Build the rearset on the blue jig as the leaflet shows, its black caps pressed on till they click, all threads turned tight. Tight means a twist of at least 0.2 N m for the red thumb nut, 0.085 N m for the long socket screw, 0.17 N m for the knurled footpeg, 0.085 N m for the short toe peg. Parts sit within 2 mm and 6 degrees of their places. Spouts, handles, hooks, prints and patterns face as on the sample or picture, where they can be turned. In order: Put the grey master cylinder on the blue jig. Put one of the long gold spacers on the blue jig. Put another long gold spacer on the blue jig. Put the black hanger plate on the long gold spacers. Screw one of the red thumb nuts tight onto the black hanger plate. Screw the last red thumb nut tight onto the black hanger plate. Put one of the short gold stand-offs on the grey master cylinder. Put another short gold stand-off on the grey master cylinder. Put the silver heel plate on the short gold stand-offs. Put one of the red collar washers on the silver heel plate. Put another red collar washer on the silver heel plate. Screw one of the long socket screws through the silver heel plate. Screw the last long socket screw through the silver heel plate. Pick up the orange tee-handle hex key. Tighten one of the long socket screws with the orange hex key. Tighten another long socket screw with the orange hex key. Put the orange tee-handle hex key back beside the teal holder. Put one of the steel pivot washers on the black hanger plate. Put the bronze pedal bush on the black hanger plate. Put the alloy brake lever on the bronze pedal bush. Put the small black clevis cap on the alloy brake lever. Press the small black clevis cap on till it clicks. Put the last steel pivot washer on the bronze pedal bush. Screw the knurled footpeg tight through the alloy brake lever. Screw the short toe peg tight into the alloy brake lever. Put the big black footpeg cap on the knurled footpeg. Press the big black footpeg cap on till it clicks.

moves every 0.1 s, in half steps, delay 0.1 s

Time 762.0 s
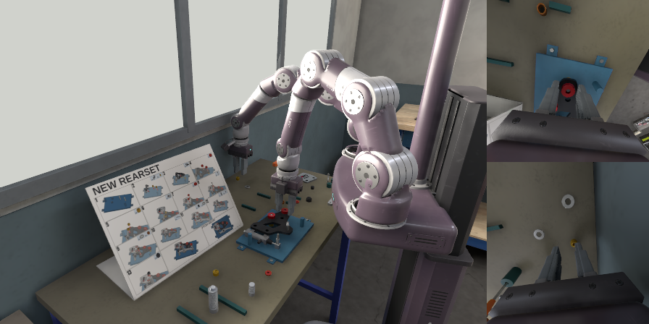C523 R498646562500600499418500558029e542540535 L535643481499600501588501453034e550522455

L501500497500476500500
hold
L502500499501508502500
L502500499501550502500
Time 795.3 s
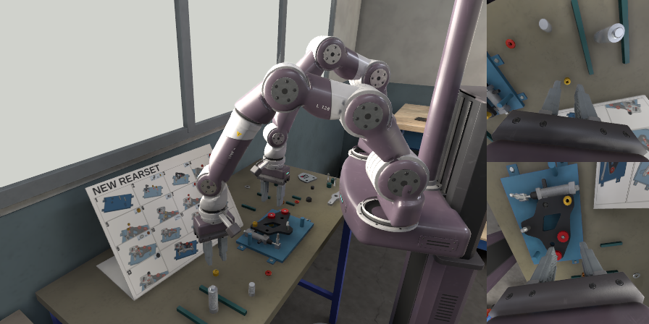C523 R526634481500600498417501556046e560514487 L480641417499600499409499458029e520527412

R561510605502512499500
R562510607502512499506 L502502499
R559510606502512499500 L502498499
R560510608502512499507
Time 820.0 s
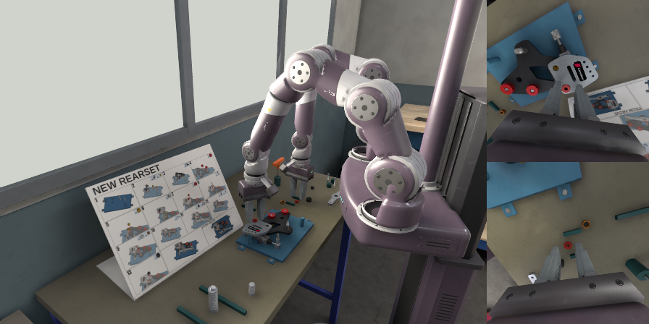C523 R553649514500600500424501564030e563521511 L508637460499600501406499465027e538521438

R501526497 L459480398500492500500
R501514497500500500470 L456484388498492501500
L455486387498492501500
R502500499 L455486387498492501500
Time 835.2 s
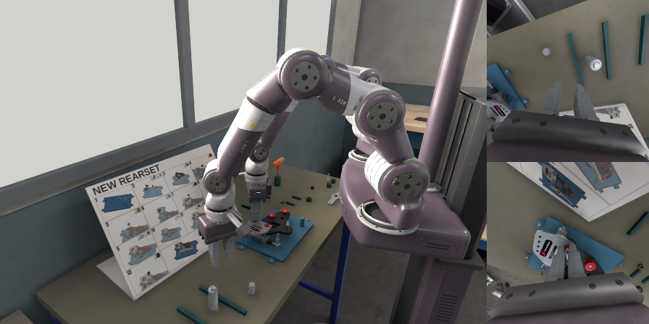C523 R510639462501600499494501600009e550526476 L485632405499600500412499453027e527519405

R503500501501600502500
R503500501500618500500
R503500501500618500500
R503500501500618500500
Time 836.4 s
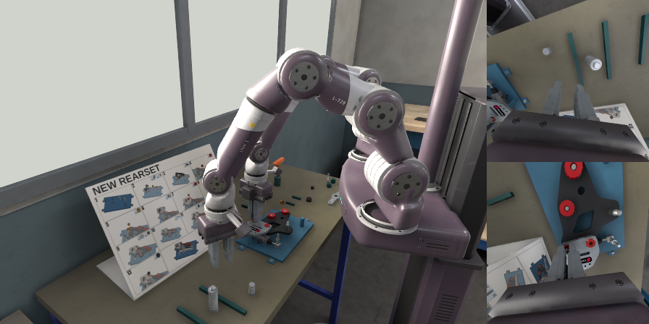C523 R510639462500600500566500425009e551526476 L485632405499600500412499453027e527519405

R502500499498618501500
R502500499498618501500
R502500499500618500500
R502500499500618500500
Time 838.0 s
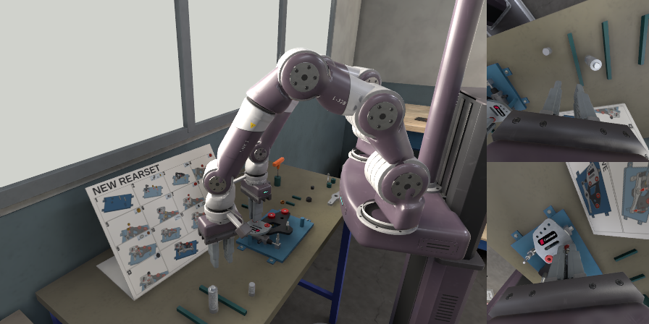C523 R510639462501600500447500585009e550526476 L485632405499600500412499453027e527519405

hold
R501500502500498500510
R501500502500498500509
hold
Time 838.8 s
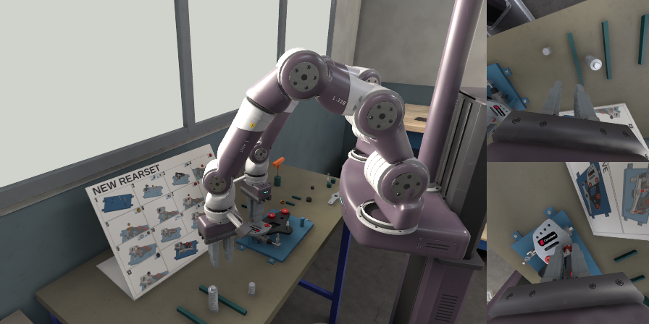C523 R510639462500600500442500581018e550526476 L485632405499600500412499453027e527519405

R501498502500386500500
R503498501500382500500
R503498501500382500500
R503498501500380500500
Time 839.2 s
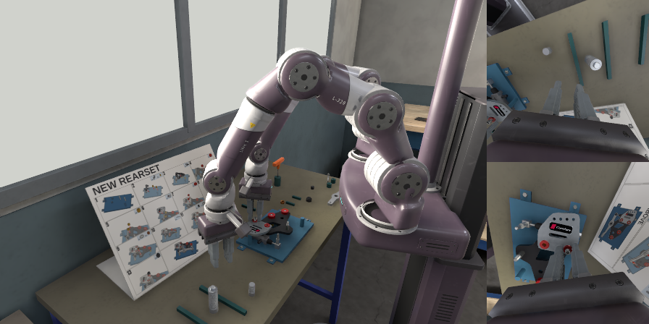C523 R510639462501600500401501510018e550526476 L485632405499600500412499453027e527519405

R503498501500382500500
R503498501500382500500
R503498501500382500500
R503498501500382500500
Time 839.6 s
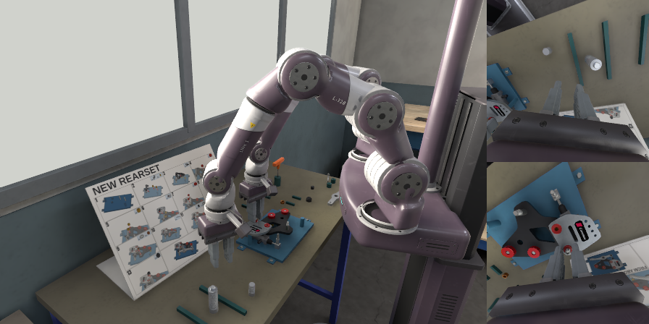C523 R510639462500600500430500429018e550526476 L485632405499600500412499453027e527519405

R503498501500382500500
R503498501499382498500
R503498501499382498500
R501500502500382500500
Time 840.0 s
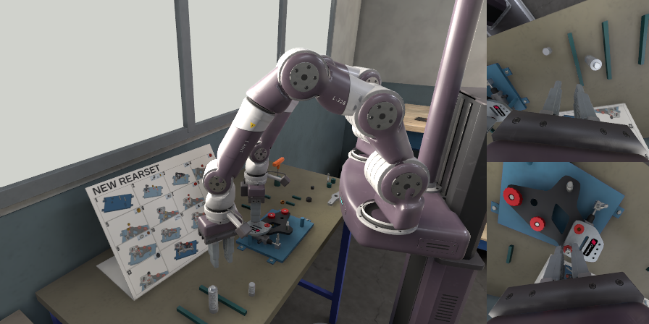C523 R510639462501600500510500401018e550526476 L485632405499600500412499453027e527519405

R501500502500380500500
R503498501500380500500
R502498499498382501500
R502498499498382501500
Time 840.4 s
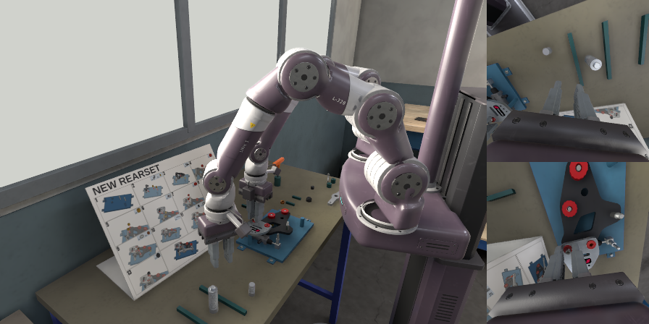C523 R510639462501600500584499446018e550526476 L485632405499600500412499453027e527519405

R503498501501382502500
R503498501501382502500
R503498501500382500500
R503498501500382500500
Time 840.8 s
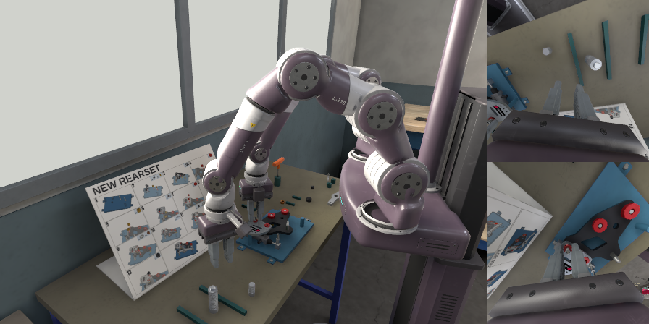C523 R510639462500600500595500531018e550526476 L485632405499600500412499453027e527519405

R501498502500382500500
R503498501500382500500
R503498501500382500500
R503498501498390501482
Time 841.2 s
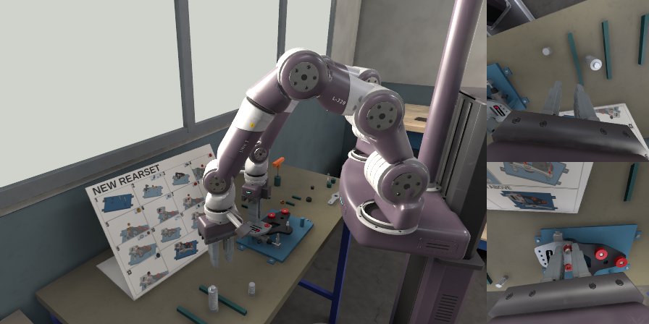C523 R510639462501600500537500593018e550526476 L485632405499600500412499453027e527519405

R503498501498430501500
R503498501500474500500
hold
R503498501500510500500
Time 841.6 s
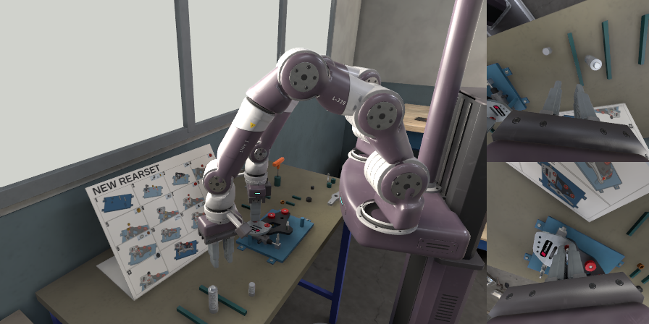C523 R510639462501600500494500600009e550526476 L485632405499600500412499453027e527519405

R503498501501550502500
R503498501501594502500
R503498501500614500500
R503498501500618500500
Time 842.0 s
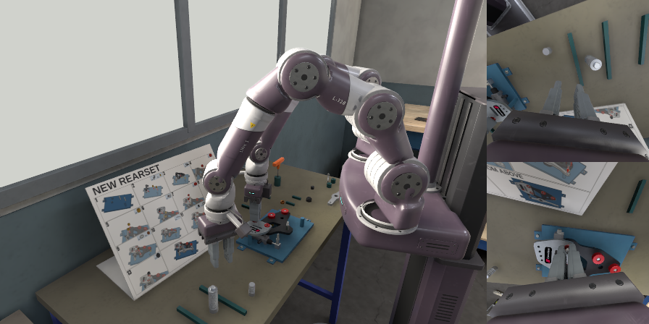C523 R510639462500600500541500591009e550526476 L485632405499600500412499453027e527519405

R503498501500618500500
R503498501500618500500
R503498501500618500500
R503498501500618500500
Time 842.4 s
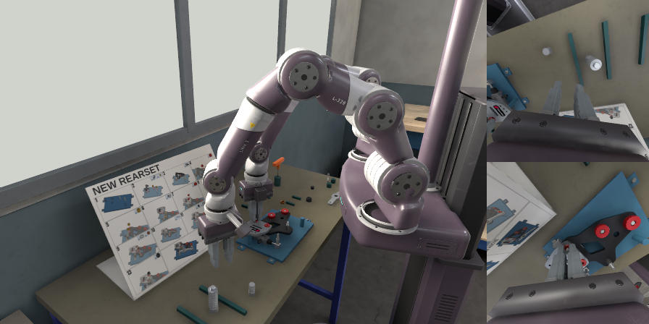C523 R510639462501600500597499526009e550526476 L485632405499600500412499453027e527519405

R503498501500618500500
R501500502500620500500
R501498502500620500500
R501498502500618500500
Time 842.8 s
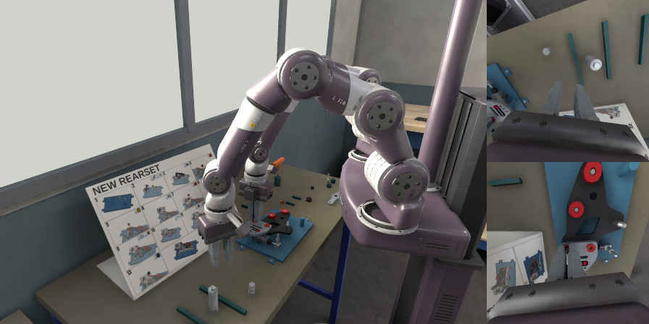C523 R510639462501600500581499441009e550526476 L485632405499600500412499453027e527519405

R501498502500616500500
R501498502501618502500
R501498502501620502500
R501498502500618500500
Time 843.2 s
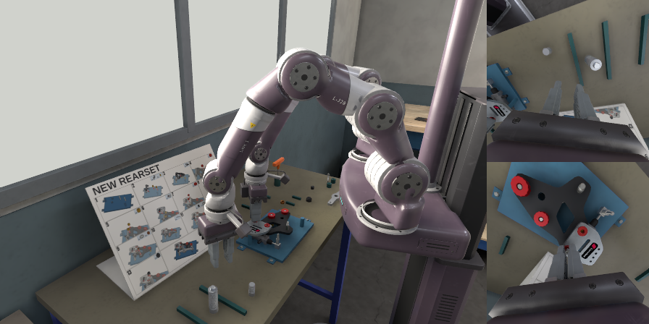C523 R510639462501600500506500400009e550526476 L485632405499600500412499453027e527519405

R501498502500620500500
R501498502501618502500
R501498502501618502500
R501498502500618500500
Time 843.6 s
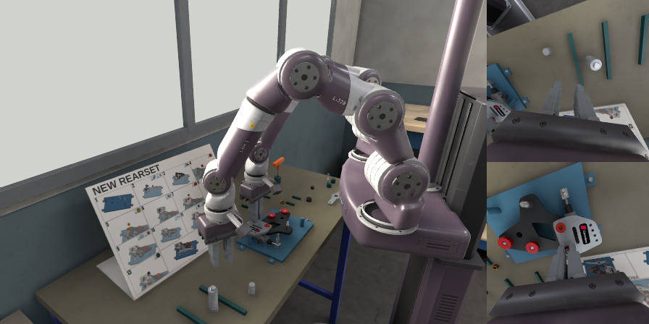C523 R510639462501600500426501433009e550526476 L485632405499600500412499453027e527519405

R501498502500618500500
R501498502501618502500
R501498502501618502500
R501498502501618502500
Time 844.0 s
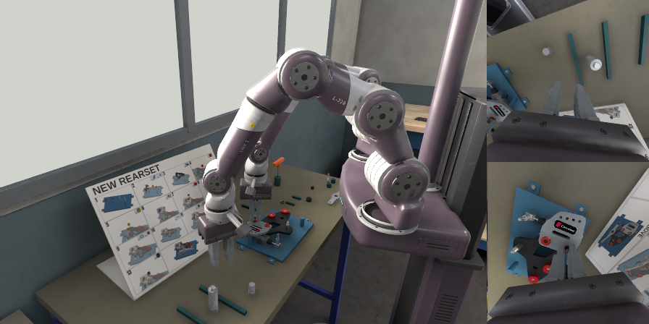C523 R510639462501600500401501515009e550526476 L485632405499600500412499453027e527519405

R501498502501618502500
R501498502500612500500
R503498501500570500500
hold
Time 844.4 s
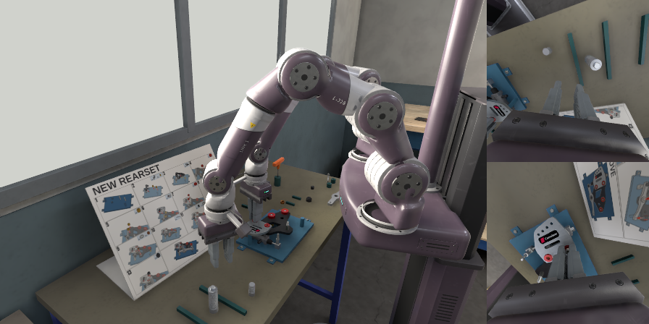C523 R510639462501600499444501583009e550526476 L485632405499600500412499453027e527519405

hold
R503498501501500502500
hold
hold
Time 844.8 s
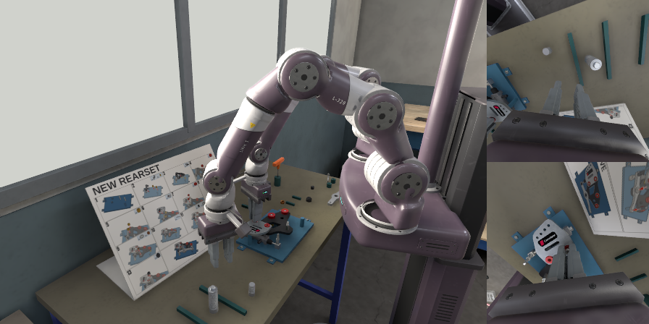C523 R510639462500600500447500585009e550526476 L485632405499600500412499453027e527519405

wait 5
R503498503500500500510
hold
hold
hold
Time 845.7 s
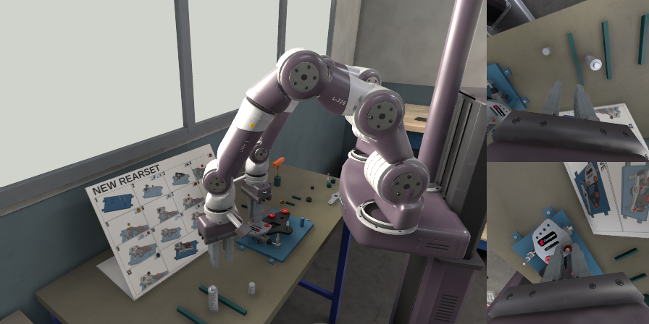C523 R510639462500600500447500585019e550526476 L485632405499600500412499453027e527519405

R502498499500474500500
R502498499500426500500
R503498501500392500500
R503498501500382500500
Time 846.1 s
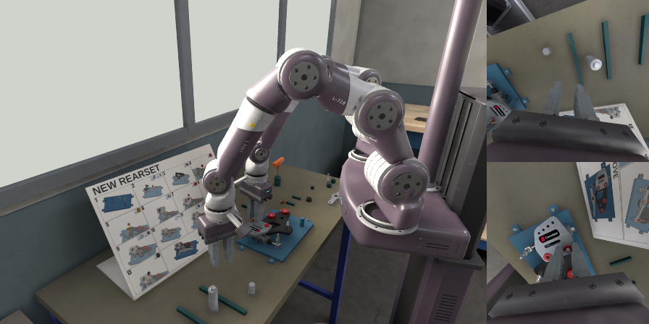C523 R510639462500600500428500569019e550526476 L485632405499600500412499453027e527519405

R501498502500382500500
R501498502500382500500
R503500501500382500500
R503500501500380500500
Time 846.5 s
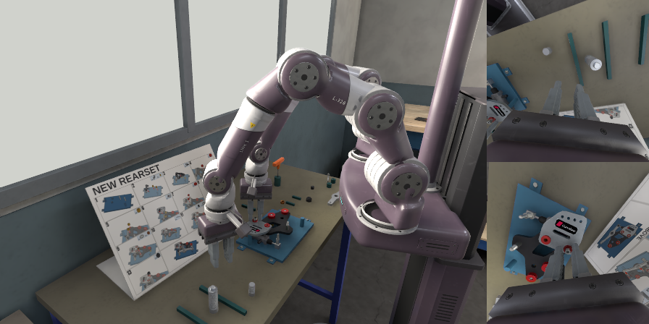C523 R510639462500600500401500488019e550526476 L485632405499600500412499453027e527519405

R503498501500382500500
R503498501499382498500
R503498501499382498500
R503498501500382500500
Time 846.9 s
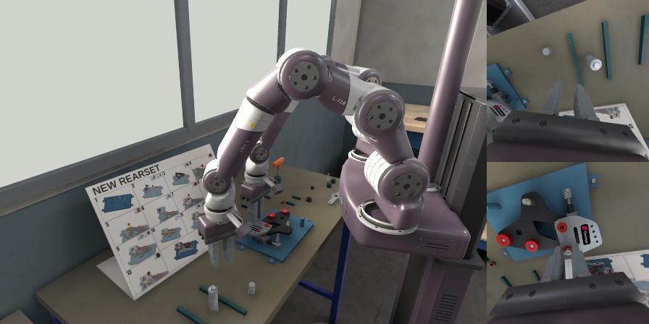C523 R510639462501600500447500415019e550526476 L485632405499600500412499453027e527519405

R503498501500382500500
R503498501500380500500
R501498502500380500500
R501498502500380500500
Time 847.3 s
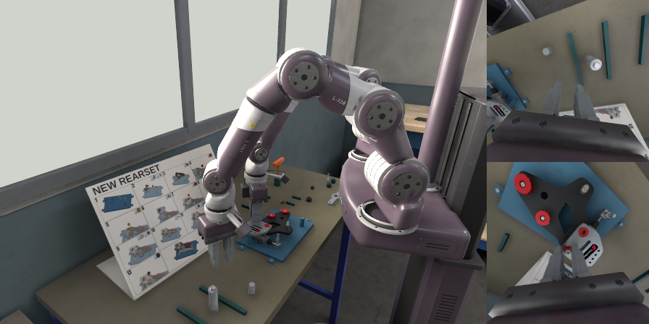C523 R510639462501600500532500405019e550526476 L485632405499600500412499453027e527519405

R503498501500382500500
R503498501498382501500
R503498501498382501500
R503500501500380500500
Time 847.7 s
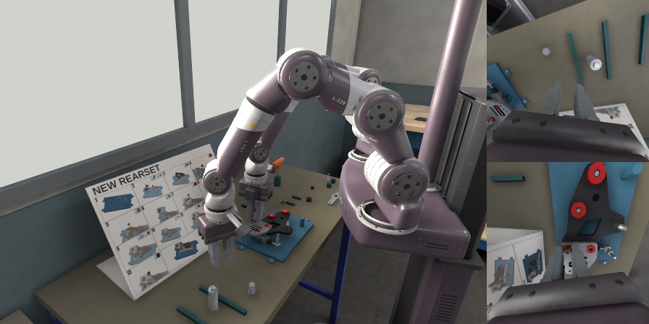C523 R510639462501600500594499465019e550526476 L485632405499600500412499453027e527519405

R503500501500380500500
R503498501500382500500
R503498501501382502500
R503498501501380502500
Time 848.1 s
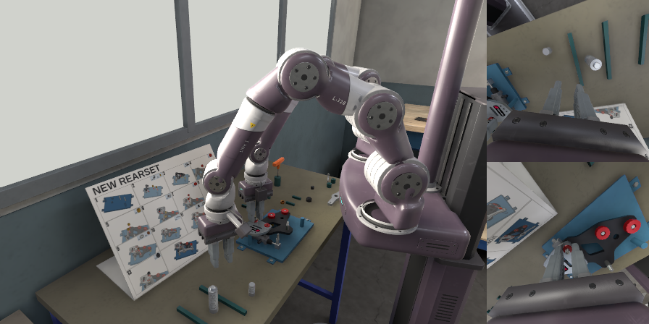C523 R510639462501600500586499551019e550526476 L485632405499600500412499453027e527519405

R503498501500382500500
R503498501500384500500
R501498502498408501482
R501498502498456501500
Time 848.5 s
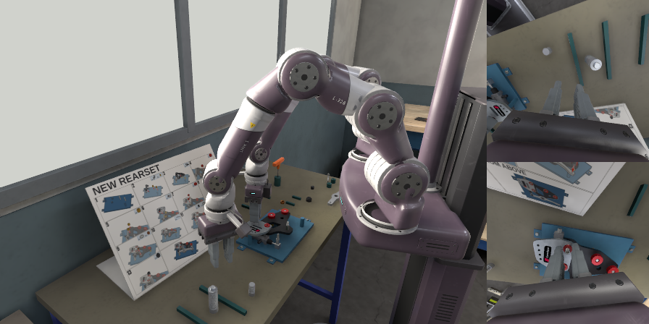C523 R510639462501600500515500599019e550526476 L485632405499600500412499453027e527519405

R503498501500488500500
hold
R503498501500528500500
R503498501500576500500
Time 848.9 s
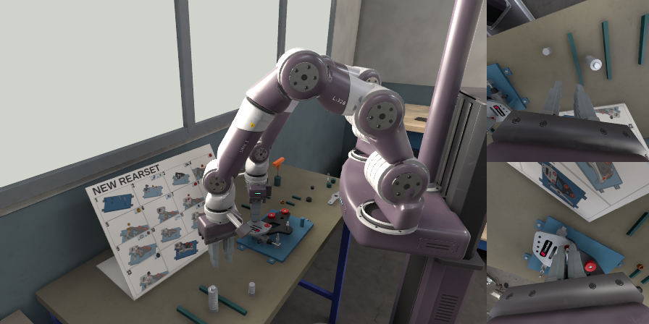C523 R510639462501600500494500600009e550526476 L485632405499600500412499453027e527519405

R503498501500608500500
R503498501500616500500
R503498501500618500500
R503498501500618500500
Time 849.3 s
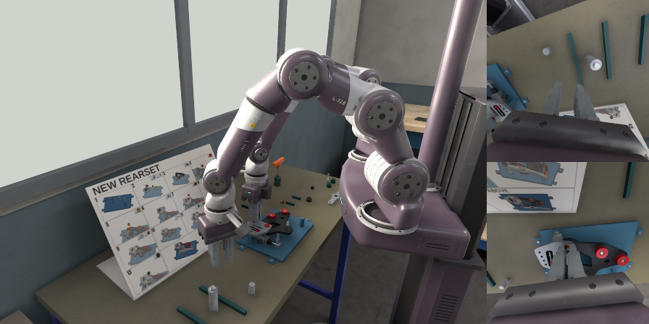C523 R510639462501600500560500580009e550526476 L485632405499600500412499453027e527519405

R503498501500618500500
R503498503500618500500
R503498503500618500500
R503498503500618500500
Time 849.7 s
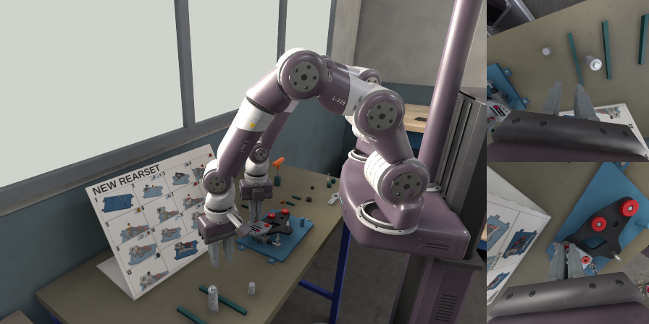C523 R510639462500600500600500504009e550526476 L485632405499600500412499453027e527519405

R503498503500618500500
R503498503500618500500
R503498503500620500500
R503498501500618500500
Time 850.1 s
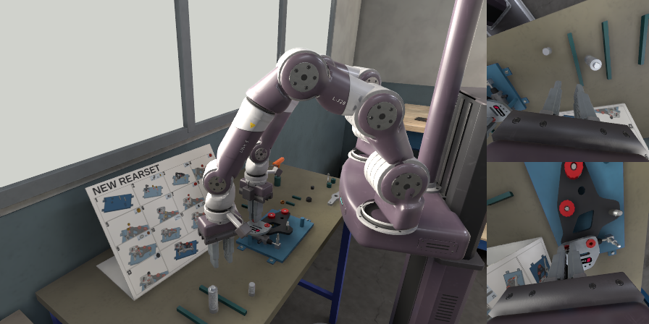C523 R510639462500600500566500425009e550526476 L485632405499600500412499453027e527519405

R503498501500618500500
R503498501500618500500
R503498501500618500500
R503498501500618500500
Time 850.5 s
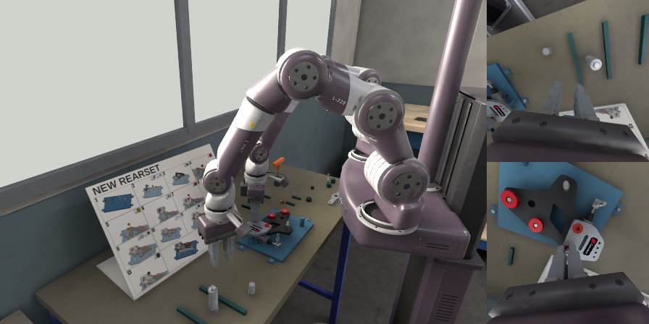C523 R510639462500600500484500401009e550526476 L485632405499600500412499453027e527519405

R503498501500620500500
R503498501498618501500
R503498501498618501500
R503498501500618500500
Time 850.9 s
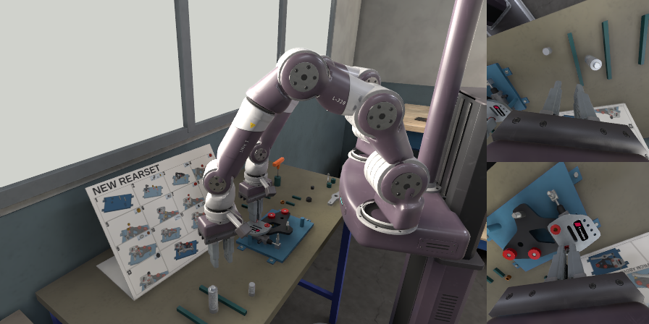C523 R510639462501600500413500451009e550526476 L485632405499600500412499453027e527519405

R503498501500618500500
R503498501500620500500
R503498501500620500500
R503498501500618500500
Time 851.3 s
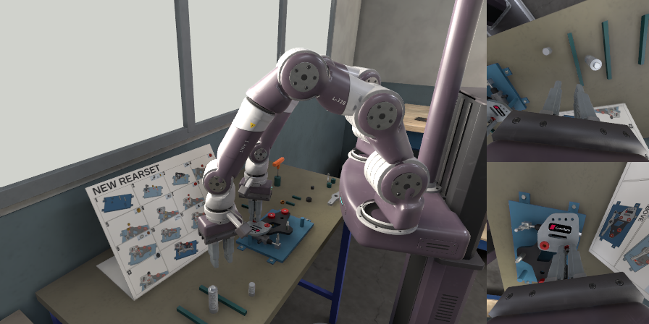C523 R510639462501600500407501537009e550526476 L485632405499600500412499453027e527519405

R503498501500592500500
R503498501500544500500
hold
hold
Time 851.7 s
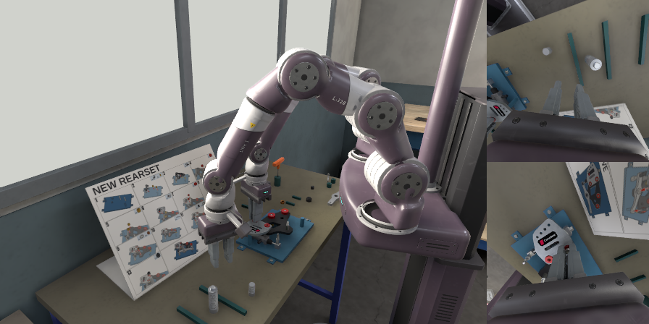C523 R510639462501600500447501585009e550526476 L485632405499600500412499453027e527519405

R503498501500500500510
R503498501500500500509
hold
hold
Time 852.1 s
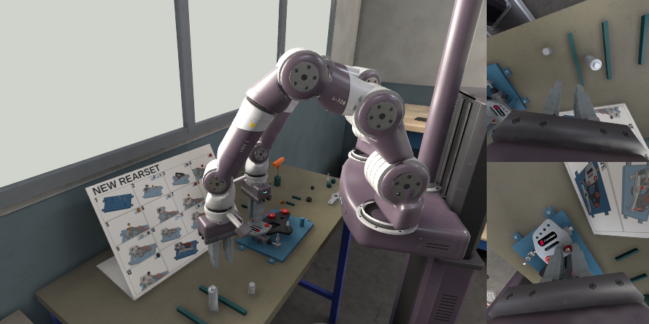C523 R510639462501600500447501585018e550526476 L485632405499600500412499453027e527519405

R501498502500492500500
R503498501500450500500
R503500501501406502500
R503500501501386502500
